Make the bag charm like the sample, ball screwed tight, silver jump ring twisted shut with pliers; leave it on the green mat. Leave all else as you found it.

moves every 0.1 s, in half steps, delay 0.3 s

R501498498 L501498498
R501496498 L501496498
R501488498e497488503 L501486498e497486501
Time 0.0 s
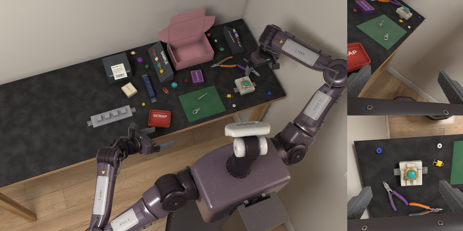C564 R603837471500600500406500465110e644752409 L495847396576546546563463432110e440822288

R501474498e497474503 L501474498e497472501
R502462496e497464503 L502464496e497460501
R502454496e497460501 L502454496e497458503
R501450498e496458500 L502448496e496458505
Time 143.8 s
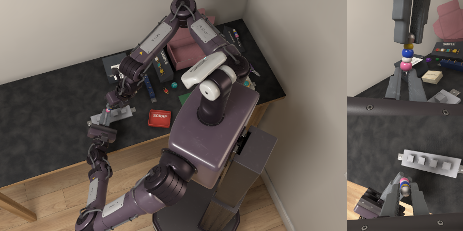C564 R440834424454588504574536556015e516752478 L435845425512497599589545491011e441798297

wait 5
R502498501488522502500
R502498501470560504500
R502498501456584505500
R503500499452590505500
R503498499450592505500
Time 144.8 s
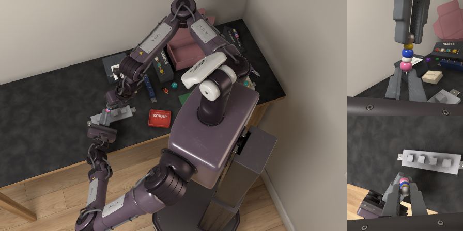C564 R440834424453588504584542535015e517754478 L435845425512497599589545491011e441798297

R503498499450592505500e506528501
R500498500452592505500
R500498500452594505500
R500498500452594505500e501522498
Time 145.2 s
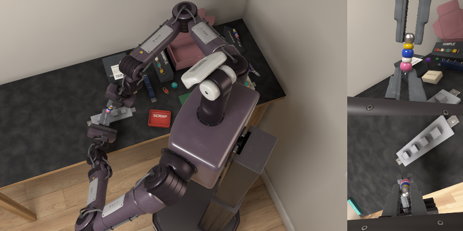C564 R440834424454589503580543458015e518761479 L434845425512497599589545491011e441798297

R502498501452592505500
R502498501463572504500
R502498501482534501500
hold
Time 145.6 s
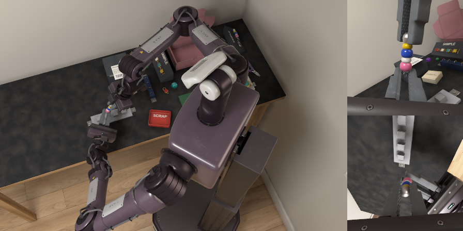C564 R440834424453588504536523409015e519765479 L434845425512497599589545491011e441798297

hold
R502498501486532503500
R502498501470562504500
R500500500463570504500
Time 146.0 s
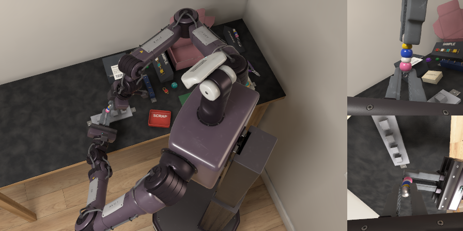C564 R440834424454589503514511402015e519768478 L434845425512497599589545491010e441798297

R502500501465566505500e502512496
R503498499480542502500
R503498499493514501500
hold
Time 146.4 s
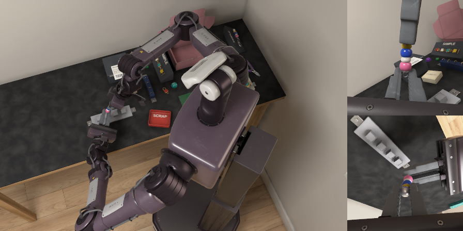C564 R440834424453588504466486407015e520772478 L434845425512498599589545491011e441798297

hold
R502498501500502500515
hold
hold
hold
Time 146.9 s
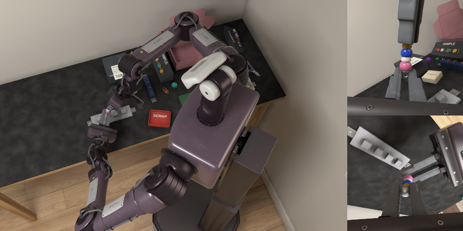C564 R440834424453588504460483410015e520772478 L434845425512497599589545491010e441798297

hold
hold
hold
hold
